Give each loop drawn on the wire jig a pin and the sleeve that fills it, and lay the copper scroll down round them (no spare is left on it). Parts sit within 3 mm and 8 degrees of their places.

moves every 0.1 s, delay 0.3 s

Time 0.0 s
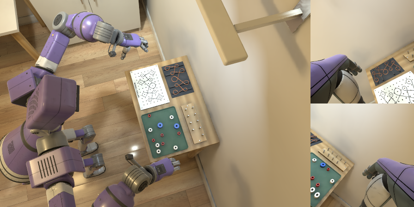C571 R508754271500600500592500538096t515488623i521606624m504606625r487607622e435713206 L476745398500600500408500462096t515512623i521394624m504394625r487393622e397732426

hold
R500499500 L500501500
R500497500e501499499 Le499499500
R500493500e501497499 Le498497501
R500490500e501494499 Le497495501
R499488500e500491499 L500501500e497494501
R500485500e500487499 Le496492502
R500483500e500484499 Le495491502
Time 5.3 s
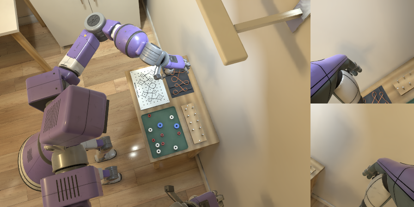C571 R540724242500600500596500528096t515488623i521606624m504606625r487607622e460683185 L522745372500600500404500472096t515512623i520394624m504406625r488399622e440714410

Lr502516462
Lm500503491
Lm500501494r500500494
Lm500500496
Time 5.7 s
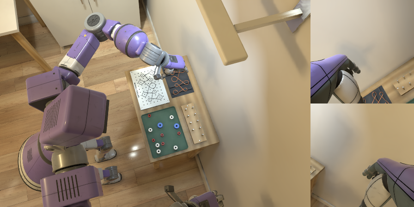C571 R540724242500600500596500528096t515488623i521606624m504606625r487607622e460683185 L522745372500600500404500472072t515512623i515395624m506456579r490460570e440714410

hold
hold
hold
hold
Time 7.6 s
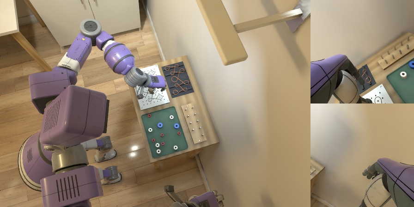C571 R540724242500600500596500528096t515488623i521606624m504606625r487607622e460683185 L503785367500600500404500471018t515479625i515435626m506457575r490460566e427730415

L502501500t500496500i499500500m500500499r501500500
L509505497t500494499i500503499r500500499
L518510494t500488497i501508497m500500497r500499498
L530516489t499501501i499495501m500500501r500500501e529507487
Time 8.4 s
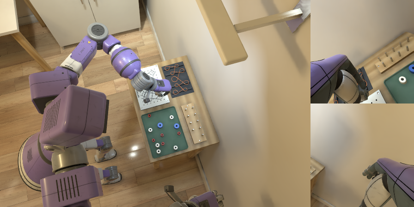C571 R540724242500600500596500528096t515488623i521606624m504606625r487607622e460683185 L515792363500600500404500471004t515467624i516440625m506457574r490460566e439733410

L545525484e534512470
L539525486
L531523489
L517523494
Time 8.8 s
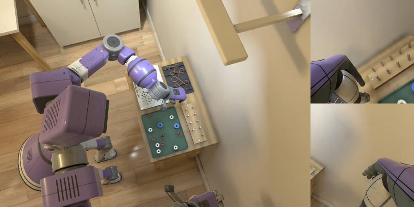C571 R540724242500600500596500528096t515488623i521606624m504606625r487607622e460683185 L534803356499600500404499471008t515470625i516437625m506456574r490460566e454740398

L507521498
L501513501
hold
L500501500
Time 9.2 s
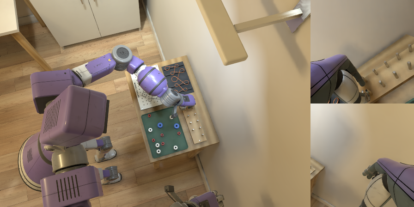C571 R540724242500600500596500528096t515488623i521606624m504606625r487607622e460683185 L543812353500600500404500471008t515470625i516437625m506456574r490460566e460745390

hold
Lt500495500i500502500
L500502501t500493500i500504500
L501504501i500505500
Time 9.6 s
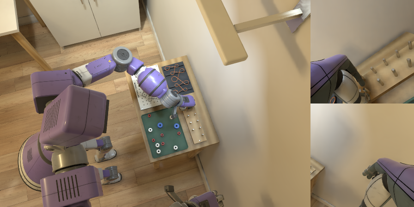C571 R540724242500600500596500528096t515488623i521606624m504606625r487607622e460683185 L543814353500600500404500471008t515470625i516437625m506456574r490460566e460746390

Lt500494500i500505500
L501501500t500494500i500505500
Lt500494500i500505500
Lt501496499i501503499
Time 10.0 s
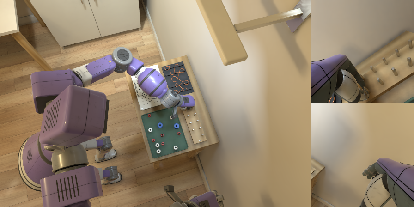C571 R540724242500600500596500528096t515488623i521606624m504606625r487607622e460683185 L543815354500600500404500471000t515463625i516442626m506456574r490460566e460746390

Lt501492497i501507497m500500498r500500498
L500500500t502488495i502511495m500500497r500500497
L500494500m500500497
L500487500t501487495i502512496m500500497r500500497
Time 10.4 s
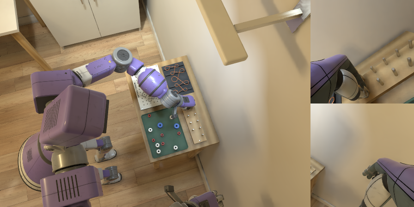C571 R540724242500600500596500528096t515488623i521606624m504606625r487607622e460683185 L543815354500600500404500471000t515461625i516443625m506456573r490460565e460746390

L497477503t501488496m500500497r500500497
L492472507m500500497r500500497e494483514
L480477518m500500497r500500497e484483523
L468486529
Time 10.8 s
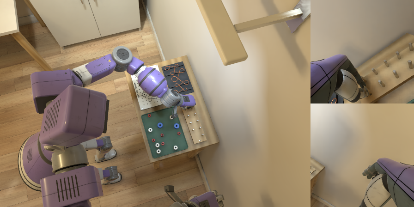C571 R540724242500600500596500528096t515488623i521606624m504606625r487607622e460683185 L542808354500600500404500471000t515461624i516443625m506456570r490460561e460744392

L460495535m500500497r500499497
L459499535
L460500535m500500497
L461500535m500500497r500499499e456490524
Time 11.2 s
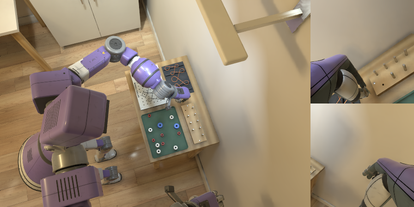C571 R540724242500600500596500528096t515488623i521606624m504606625r487607622e460683185 L531802364501600500404501471000t515461624i516444625m506456567r490460559e448739403

L459500537e453487522
L459500536
L459501535t502488496m500499499r499499499
L459500535
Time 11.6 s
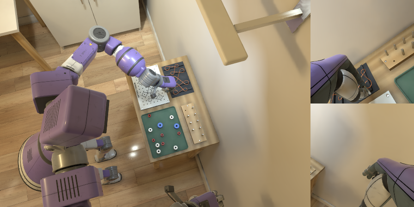C571 R540724242500600501596500528096t515488623i521606624m504606625r487607622e460683185 L514802379501600500404501471000t515461624i516444625m507456564r490458557e429735414

L460500535
L460500536
L464501532
L468504528
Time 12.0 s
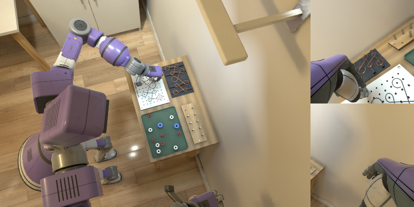C571 R540724242500600500596500528096t515488623i521606624m504606625r487607622e460683185 L496802394500600500404501471000t515461624i516444625m507455563r489457556e408730418

L478511520
L486517513
L493520506
L498518502
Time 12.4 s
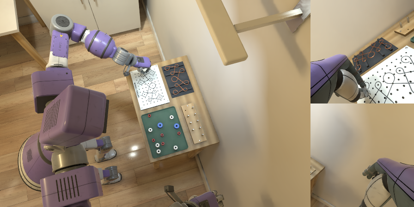C571 R540724242500600500596500528096t515488623i521606624m504606625r487607622e460683185 L483804406500600500404500471000t515461625i516444625m507455563r489457556e393725418

L500512500
hold
hold
hold
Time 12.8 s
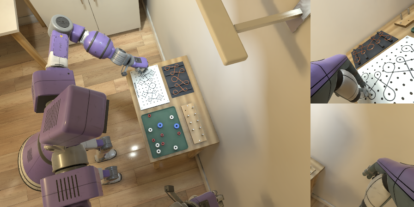C571 R540724242500600500596500528096t515488623i521606624m504606625r487607622e460683185 L481812407500600500404500471000t515461625i516444625m507455563r489457556e394727418

L500501500
L500503500
L500504501
L500503501
hold
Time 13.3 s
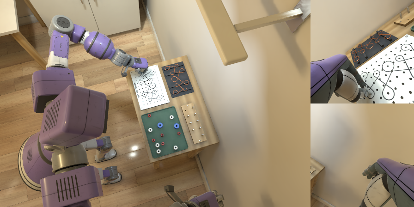C571 R540724242500600500596500528096t515488623i521606624m504606625r487607622e460683185 L481812407500600500404500471000t515461625i516444625m507455563r489457556e394727418

hold
hold
L500501500500500499500
L499502499501500498500
L499503499501500498500
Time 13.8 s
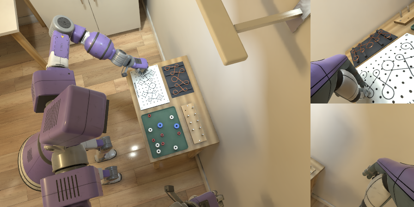C571 R540724242500600500596500528096t515488623i521606624m504606625r487607622e460683185 L481813407500600500404500471000t515461625i516444625m507455563r489457556e394727418

L499502500501500497500
L499502500
L499502500500500498500
L499502499
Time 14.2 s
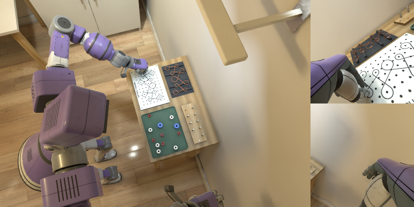C571 R540724242500600500596500528096t515488623i521606624m504606625r487607622e460683185 L481814407503600501404504471000t515461625i516444625m507455563r489457556e394728418

L499501500500500499500
L500500500
hold
Lt502491497i502509497
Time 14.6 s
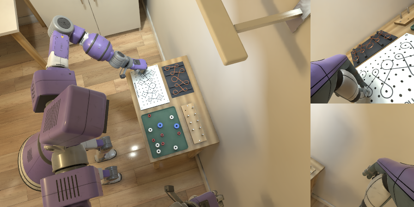C571 R540724242500600500596500528096t515488623i521606624m504606625r487607622e460683185 L481815407506600501404506471000t515461624i516444625m507455563r489457556e393728418

Lt501497499i501503499
L500501500t500501500i500499500
Lt500501500i499499500
Lt500502500i499498500
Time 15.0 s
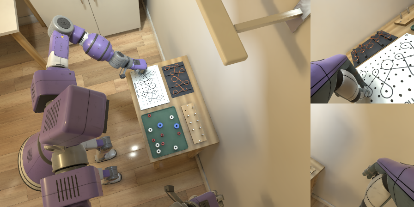C571 R540724242500600500596500528096t515488623i521606624m504606625r487607622e460683185 L481815407506600502404506471000t515461625i517443625m507455563r489457556e393728418

Lt500502500i499498500
L500498500t500507500i499494500m500500502r500501502
L500490500r500501505
L503481498m500501507
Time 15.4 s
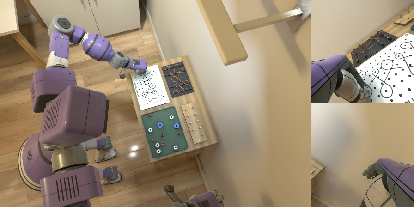C571 R540724242500600500596500528096t515488623i521606624m504606625r487607622e460683185 L481815407506600501404506471001t515464625i516441626m507455563r489457556e394728418

L516481488i500499500m500503506r501501506
L531486478500500501500m500501507r501501505
L542492470m500500505r500501504e542512502
L544497469500500501500r500501503
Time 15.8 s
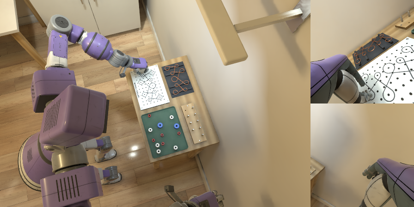C571 R540724242500600500596500528096t515488623i521606624m504606625r487607622e460683185 L485808404506600501404506471008t515470625i515436626m507457569r490459562e393727418

L544499469500500501500
L545500468r500500501
L545500468500500501500m499500501
L545500467
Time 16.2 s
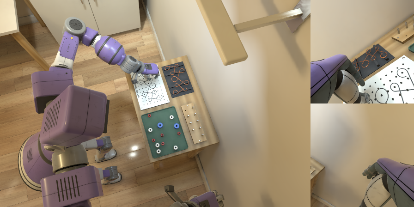C571 R540724242500600500596500528096t515488623i521606624m504606625r487607622e460683185 L501807393504600501404504471009t515470625i515436626m507457573r490460566e412733418

L544500468500500501500e549508481
L544500468e548506477
L545499468e547506473
L545500468500500500500e544506471
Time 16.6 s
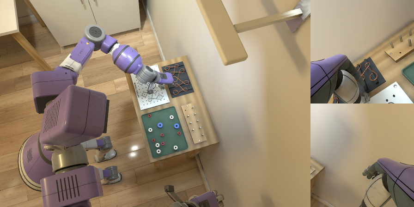C571 R540724242500600500596500528096t515488623i521606624m504606625r487607622e460683185 L522807378502600501404502471009t515470625i515436626m506457574r490460566e434738411

L545500468500500501500
L543500468
L538502473500500500500
L532508477
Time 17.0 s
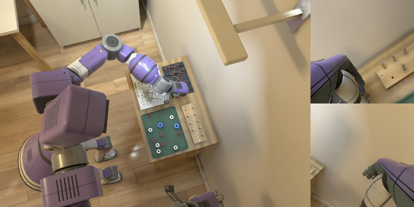C571 R540724242500600500596500528096t515488623i521606624m504606625r487607622e460683185 L541807364500600501404500471009t515470625i515436626m506457574r490460566e454740399

L519514487
L507518495
L501514500
hold
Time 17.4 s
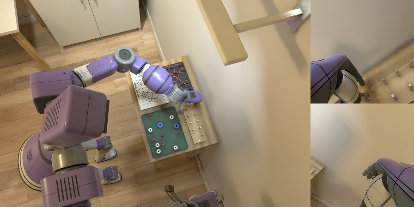C571 R540724242500600500596500528096t515488623i521606624m504606625r487607622e460683185 L552810356500600500404500471009t515470625i515436626m506457574r490460566e465743386

hold
hold
L499502500t500496500i500504500
L499504500t500494500i500506500
L499504500t500494500i500506500
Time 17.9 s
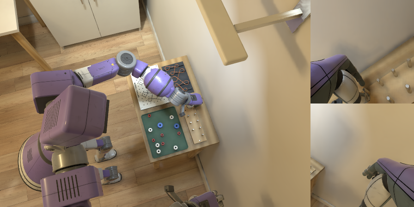C571 R540724242500600500596500528096t515488623i521606624m504606625r487607622e460683185 L553814356500600501404501471008t515470625i515436626m506457574r490460566e465745385

Lt501494500i501506500
Lt500494500i501506500
Lt500498500
Lt501495498i501506498m500500499r500500499
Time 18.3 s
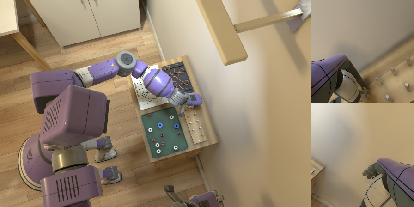C571 R540724242500600500596500528096t515488623i521606624m504606625r487607622e460683185 L552815356501600501404501471000t515464625i516442626m506457574r490460566e465746385

L500499500t501491496i501510496m501500497r500500497e501496500
L500494500t501487495i502512495
L500487500m500500497r500500497
L497477502m500500497r500500497
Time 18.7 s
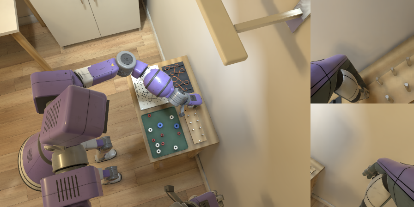C571 R540724242500600500596500528096t515488623i521606624m504606625r487607622e460683185 L552815356500600501404501471000t515463625i516444626m506457573r490460565e465745385

L491470506m500500497
L476477514m500500497r500500497
L462487522e470489536
L453495526m500500497r500499497e463491538
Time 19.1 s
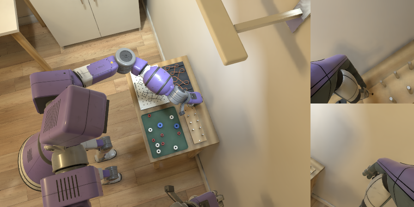C571 R540724242500600500596500528096t515488623i521606624m504606625r487607622e460683185 L551806357501600501404501471000t515462624i516445626m506456569r490460561e463741388

L451498527499500501500
L452500526
L453501526t502489496m500500497r500499498
L452501527
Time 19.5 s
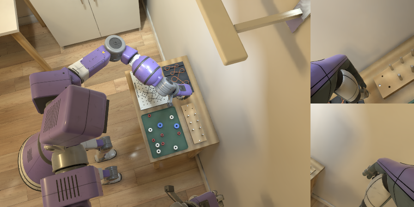C571 R540724242500600500596500528096t515488623i521606624m504606625r487607622e460683185 L530802368501600500404501471000t515462624i516444626m506456566r490459558e448738403

L453500527
L453501526m500499499r500499499
L451501527e449485515
L453500526
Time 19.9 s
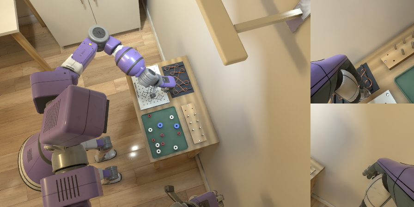C571 R540724242500600500596500528096t515488623i521606624m504606625r487607622e460683185 L513802378501600500404501471000t515462624i516445626m506456563r490458556e429735414

L453500526
L457502524
L462504521
L473510515
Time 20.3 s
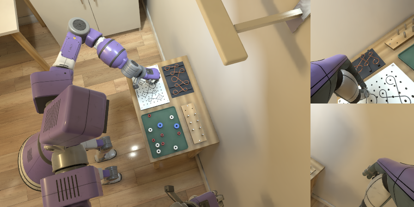C571 R540724242500600500596500528096t515488623i521606624m504606625r487607622e460683185 L490802390501600500404501471000t515462624i516445626m507455563r490457556e406730418

L483517510
L493520505
L497519502
L499512500
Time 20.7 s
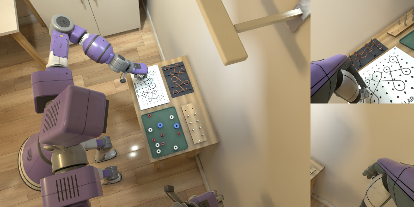C571 R540724242500600500596500528096t515488623i521606624m504606625r487607622e460683185 L480806396500600500404500471000t515462624i516445626m507455563r490457556e394726418

hold
hold
hold
L501501500
